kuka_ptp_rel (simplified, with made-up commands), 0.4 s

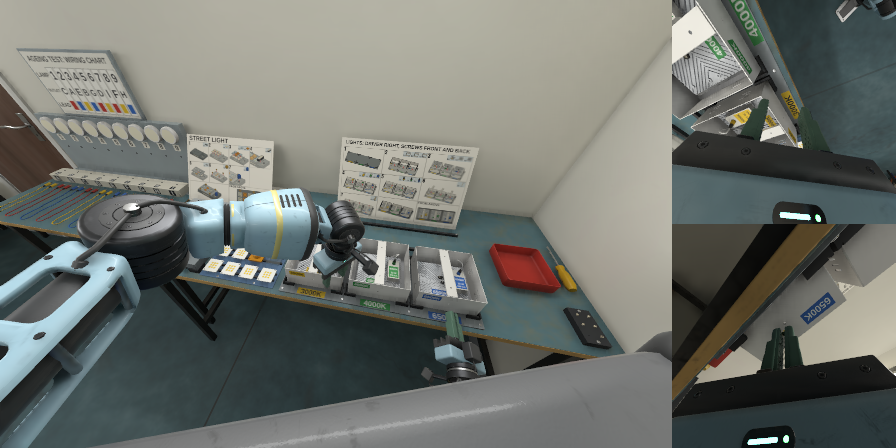R joints 32 56 -94 107 -62 -96 -22, 345 -362 46, 94 -34 0, 29 81 51, 5. L joints 98 -2 -107 75 -94 77 -69, 457 -55 135, 10 8 -99, -53 85 2, 42. Torso joints 507. Base. Head -8 42. Camera 110 -12 639, 74 -10 -67, -14 -99 0

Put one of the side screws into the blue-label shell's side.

R: PTP_REL {A1 0.60, A2 -0.08, A3 0.53, A4 -0.64, A5 0.64, A6 1.06, A7 0.10}
R: GRIP(0.4)
L: PTP_REL {A1 -0.02, A2 -0.02, A3 0.00, A4 -0.09, A5 0.01, A6 0.00, A7 -0.07}
